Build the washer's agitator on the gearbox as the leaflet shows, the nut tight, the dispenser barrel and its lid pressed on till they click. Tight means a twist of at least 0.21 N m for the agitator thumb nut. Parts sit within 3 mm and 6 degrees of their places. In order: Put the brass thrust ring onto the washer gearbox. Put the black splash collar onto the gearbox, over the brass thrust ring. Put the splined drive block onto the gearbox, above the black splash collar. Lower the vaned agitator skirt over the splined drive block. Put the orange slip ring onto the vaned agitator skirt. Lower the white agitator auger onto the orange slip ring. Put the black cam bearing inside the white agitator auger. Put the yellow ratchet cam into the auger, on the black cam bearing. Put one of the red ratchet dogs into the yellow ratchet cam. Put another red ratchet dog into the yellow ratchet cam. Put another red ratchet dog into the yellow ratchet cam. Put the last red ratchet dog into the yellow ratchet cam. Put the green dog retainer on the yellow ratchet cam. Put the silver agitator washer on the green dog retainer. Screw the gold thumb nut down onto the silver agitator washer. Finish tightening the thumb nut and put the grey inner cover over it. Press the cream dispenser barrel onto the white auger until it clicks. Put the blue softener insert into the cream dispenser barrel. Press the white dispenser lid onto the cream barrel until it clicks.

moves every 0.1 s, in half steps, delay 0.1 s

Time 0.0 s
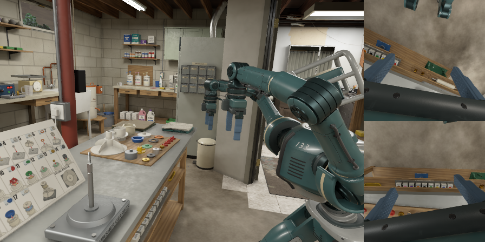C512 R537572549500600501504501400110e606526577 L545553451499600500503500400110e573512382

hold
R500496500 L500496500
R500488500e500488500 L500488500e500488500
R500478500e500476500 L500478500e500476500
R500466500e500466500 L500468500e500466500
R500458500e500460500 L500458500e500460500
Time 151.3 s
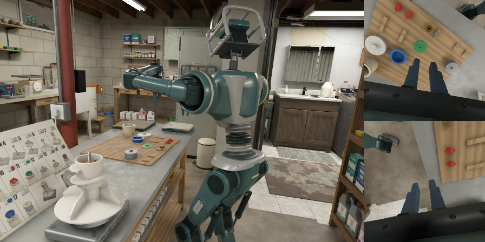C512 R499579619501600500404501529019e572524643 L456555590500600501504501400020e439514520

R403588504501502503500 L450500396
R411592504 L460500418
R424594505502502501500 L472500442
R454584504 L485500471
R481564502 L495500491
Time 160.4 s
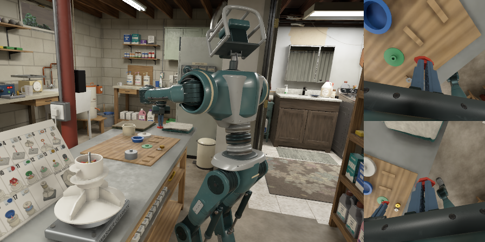C512 R509556667499600500595501531004e578515645 L464588618500600501592500540005e453532543

R449500431 L423442447498422499500
R435500413 L423442447499424502500
R430498402 L421442446499424502500
R427498398 L421442446500424500500
R426500400 L423442447500424500500
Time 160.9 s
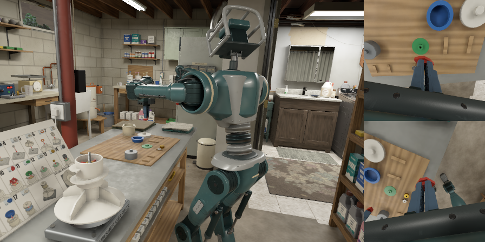C512 R492556644500600500595500531004e565515640 L442572603500600500542500591005e442525528

R427500403 L423442447498424499500
R428500401 L425442448498426499500
R430498402 L431448453499432502500
R429498403 L445458462499446502500
R434500411 L461470475500462500500
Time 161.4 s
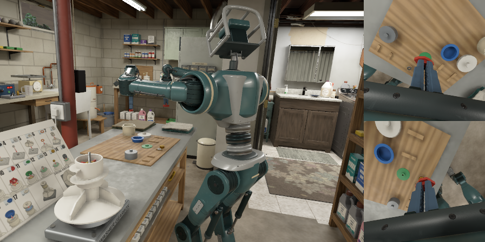C512 R472555617500600500595500531004e545514627 L423557590500600500478500598005e438518518

R448502428 L480484486500480500500
R464500451
R481500475
hold
R500500500 L499500502500500500500
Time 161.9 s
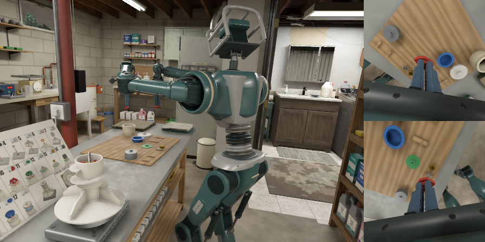C512 R463555605500600500595500531004e536513618 L421555588500600500469500595005e438518517

hold
L500500500
hold
B499502505
B498506514
B497510523
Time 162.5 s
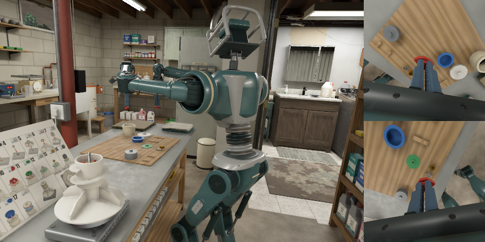C512 R462556602499600499595501532004e534513617 L419555585500600500468500595005e437518514

B496514532
B495518541
B493522549
B492525556
B491527563
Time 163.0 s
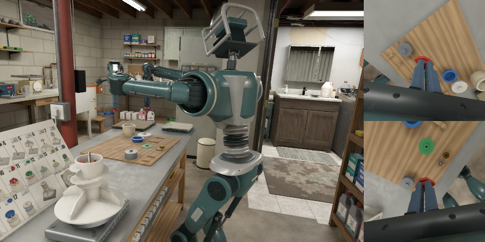C512 R446556579500600500589501546004e513513601 L407555556500600500454500589005e435518483

B490529568
B489532573
B488533577
B488534579
B488534579
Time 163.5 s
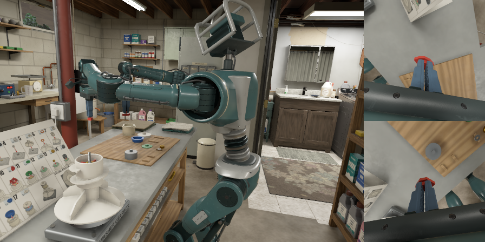C512 R428556529500600500573500568004e485513567 L396556496500600500432500573005e443518433

B488535580
B488534579
B488533577
B489531573
B490529569
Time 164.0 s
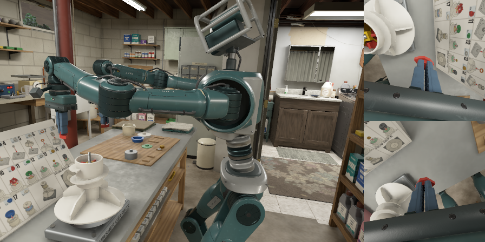C512 R424556465500600500547500588004e467513525 L405555423500600500412500547005e467518384

B490527564
B491525557
B493522550
B495518542
B496514533
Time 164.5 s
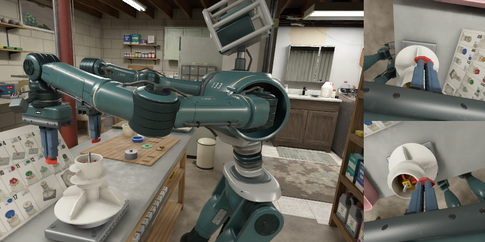C512 R432555428500600500529500596004e463513493 L421555383500600500404500529005e491518355

B497511524
B498507515
R499500502 B499503506
hold
hold
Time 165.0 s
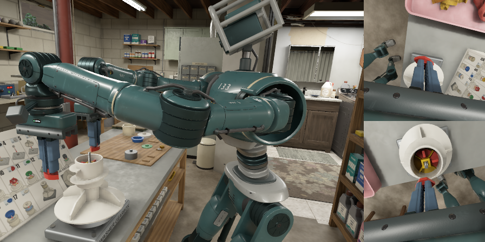C512 R436555416500600500523500597004e463513485 L428555371500600500403500523005e498518348

hold
hold
R499512506
R497524512
R497528510
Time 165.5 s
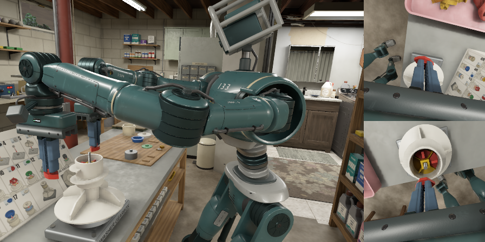C512 R436557417500600499523501597004e462514487 L428555371500600500403500523005e498518348

R500528504
R501528503
R502528501
R502526501
R501522498
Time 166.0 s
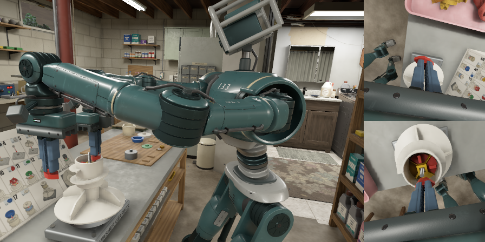C512 R436565418500600500523500597004e461518488 L428555371500600500403500523005e498518348

R501520498
R501520498
R500514500
hold
hold
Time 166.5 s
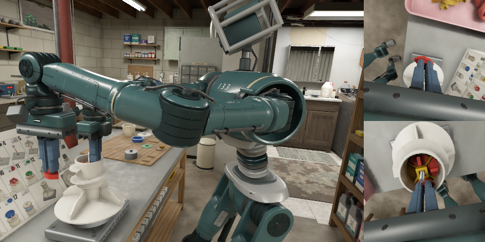C512 R436570418500600500523500597004e461521488 L428555371500600500403500523005e498518348

hold
R500508500
R502518501
R501522503
R499520502
hold
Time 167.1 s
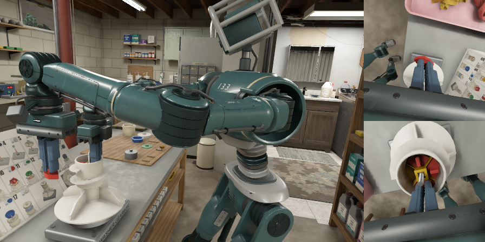C512 R436574418500600499523501597004e461523489 L428555371500600500403500523005e498518348

R500506500
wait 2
R500504500
R501502498501500498510
R501500498501500498508
hold
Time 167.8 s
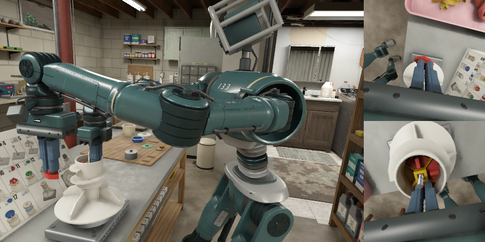C512 R436574418500600500523500597012e461523488 L428555371500600500403500523005e498518348

hold
R500496500
R500480500
R499460502
R501436507
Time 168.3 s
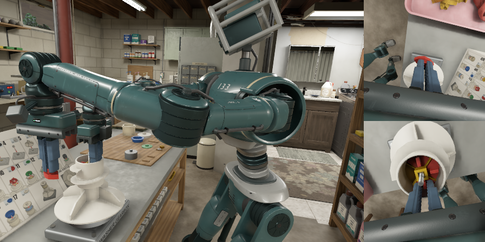C512 R436569418500600500523500597012e461520488 L428555371500600500403500523005e498518348

R502422519501496503518 L500500504
R503440544502474514500 L502500528
R503468568503450526500 L503500557
R504484584500438531500 L506500589
R507488592498436532500 L508500613
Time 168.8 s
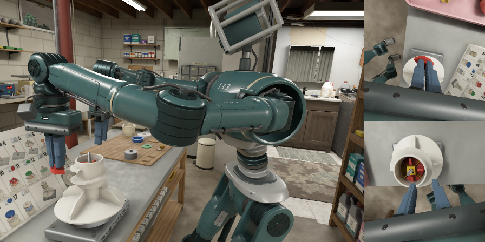C512 R437556432483599498491500600030e458513506 L429555382500600500403500523005e496518352

R507490590493438532500 L510500622
R509492582491442529500 L509500624
R509492564491452522500 L507502623
R507494546493468514500 L507502614
R505498522497484507500 L507500592500498500500
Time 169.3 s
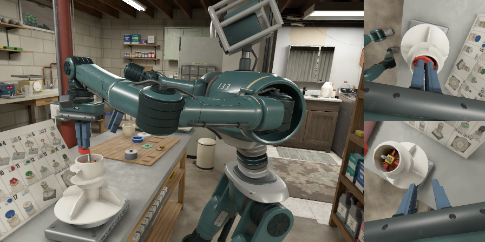C512 R439554452465591478446500584030e463515537 L431556416500600500403500523005e486518368

L504500564
L500500531
hold
L500500500
hold
L500502496
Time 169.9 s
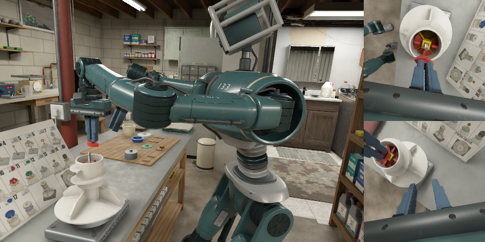C512 R439554452464591477445500583030e463515539 L431556425500600500402500522005e484517373

L495508478
L491514458500502500500
L490518451
L492522456
L494528475
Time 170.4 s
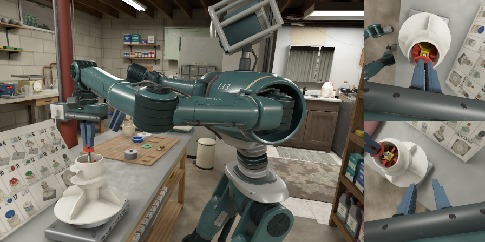C512 R439554452465591477445500583030e463515539 L430559416500600500403500523005e486519368

L496536489
L499532497
L501526498
R500500500 L500524500
L500524500
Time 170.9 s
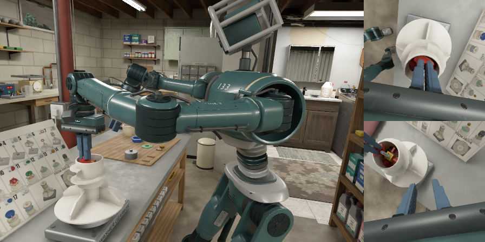C512 R439554452465591477445500583030e463515539 L429567414500600500403500523005e487523366

L500516500
hold
hold
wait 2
L498508499
L498518499
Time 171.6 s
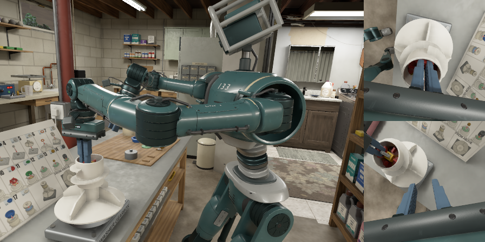C512 R439554452465591477445500583030e463515539 L429570414500600500403500523005e487525366

L500524500
L500522500
L501512498
hold
hold
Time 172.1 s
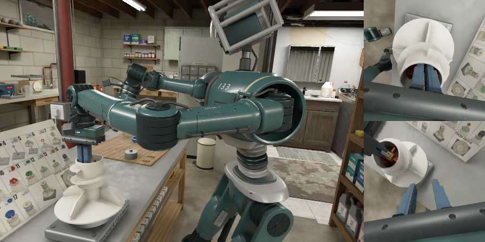C512 R439554453464591477445500583030e463515539 L429573414500600500403500523005e487526366

L500504500
L500502500500500500510
L500502500500500500508
hold
hold
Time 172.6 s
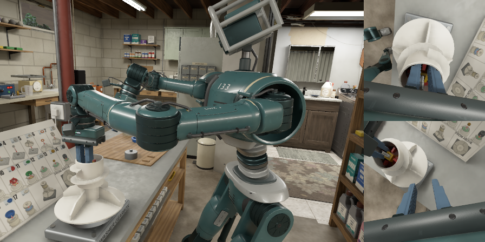C512 R439554452465591477445500583030e463515539 L429574414500600500403500523013e487527366

L500496500
L500478500
L500458500
L500436504498504499500
L498426508497512501527
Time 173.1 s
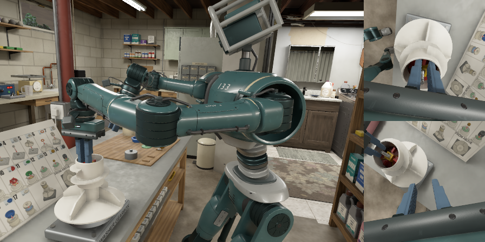C512 R439554452465591477445500583030e463515539 L429565414500600500403500524013e487522367

L497448507491536505500
L496478503483560507500
L495492502481570511500
L494494504483570512500
L494494504484572515500
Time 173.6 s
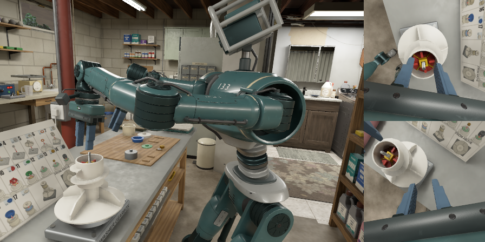C512 R439554452465591477445500583030e463515539 L428557415489599489428500569040e486516368

L493494505488572516500
L491494509491572518500
L490494511493572519500
L492494512497572521500
L493494514498572521500
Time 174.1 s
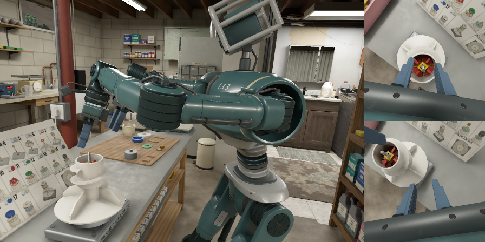C512 R439554453465591477445500583030e463515539 L426555418465594496488500599040e490516360

L495494515501572521500
L496496518506572521500
L498494519508570520500
L498496517509566518500
L499496515509552513500
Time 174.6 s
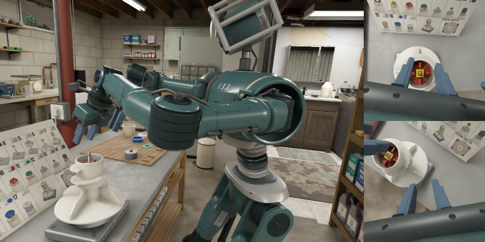C512 R439554452465591477445500583030e463515539 L425554423455585528552500585040e497522350

L499496511506536510500
L500498504502518505500
L502500501502506501500
hold
L500500500500500500500
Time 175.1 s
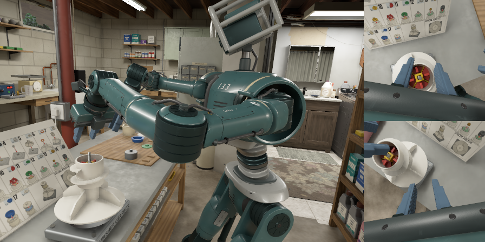C512 R439554452465591477445500583030e463515539 L425553424457582538566500575040e498524348

hold
hold
L499500502
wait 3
B500499498
B500495492
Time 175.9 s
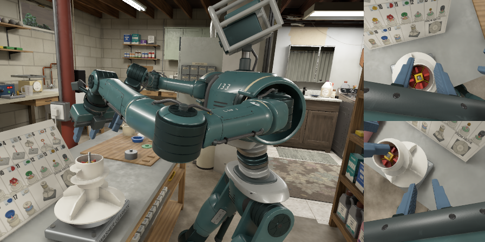C512 R439554453464591477445500583030e463515539 L424553424457582538566500575040e498524349

B500490483
B500484475
B500480467
B500476460
B500472454
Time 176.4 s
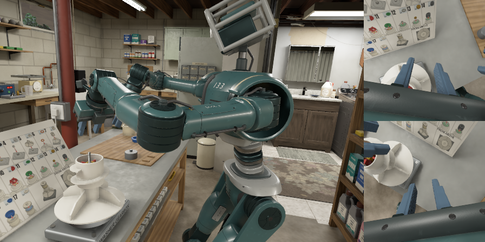C512 R438554474462591481454499589030e471515557 L420553447461582543574500567040e485524365

B500469449
L501500503 B500466444
B500465442
B499464441
B499464441
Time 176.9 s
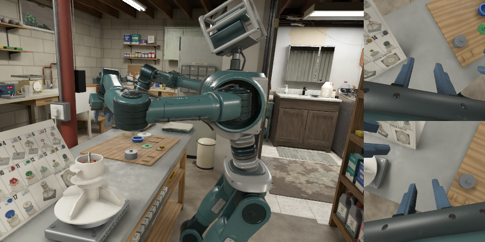C512 R441554518459591489474500596030e492515592 L419554496471582550586500550040e465524401

B499465441
B500466443
R500500500 B500469448
B500472453
B500475459
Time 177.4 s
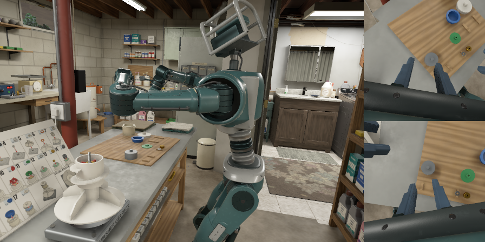C512 R454554559458591498494500600030e519515621 L428554542482582555595500531040e453524439

B500479465
B500484473
B500489481
B500494490
hold
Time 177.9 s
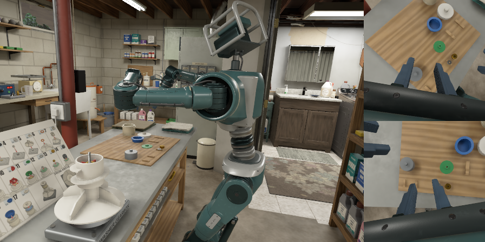C512 R463554576458591502504500600030e533515632 L435553561487582556597500522040e450524457

hold
hold
hold
hold
R515490514 L506516516
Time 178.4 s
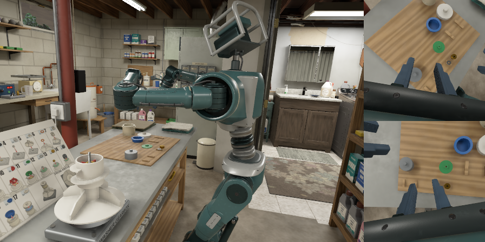C512 R463554576458591502504500600030e533515632 L435553561487582556597500522040e450524457

R534480532 L513534533
R550470553 L520552554
R563462566 L523566567
R569458569 L527574573
R566460565 L528576576
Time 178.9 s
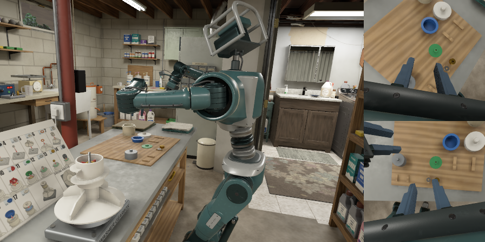C512 R477545590457590502504500600030e551514640 L440568576487582556597500522040e451531470

R551468551 L527576577
R536478535 L527578577
R518490518 L528578576500502500500
L527578573
R500500500 L522582564
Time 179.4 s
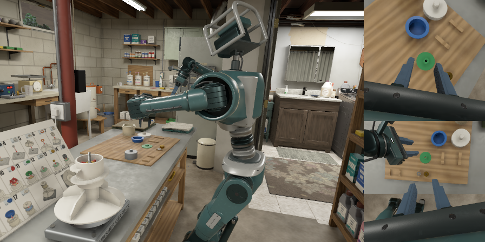C512 R485540598458591502504499600030e563514643 L447590597488582556598500521040e458541491

L517582548
L509572527
L503552508
L498528499
hold
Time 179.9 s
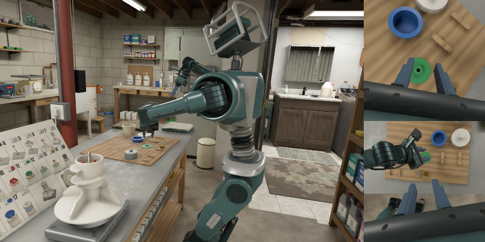C512 R485540598458591502504499600030e562514643 L450606604488582556598500521040e465549499

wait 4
L498498499
hold
hold
hold
L495518496
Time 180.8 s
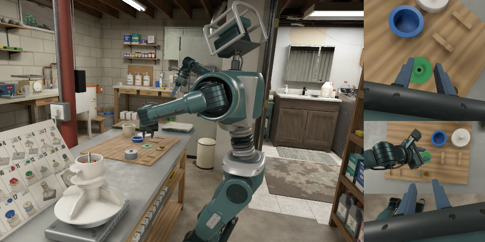C512 R485540598458591502504499600030e562514643 L450606604488582556598500521040e464549499

L493536492
L495544493
L498542499
L500534500
L502526501
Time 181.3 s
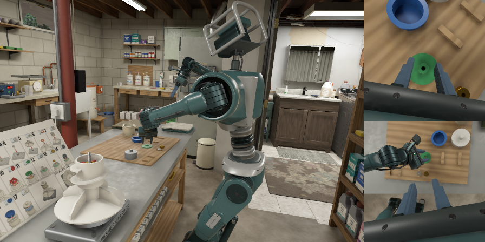C512 R485540598458591502504499600030e562514643 L449616603488582556598500521040e467554499

L500514500
hold
hold
L500500500500500500460
hold
hold
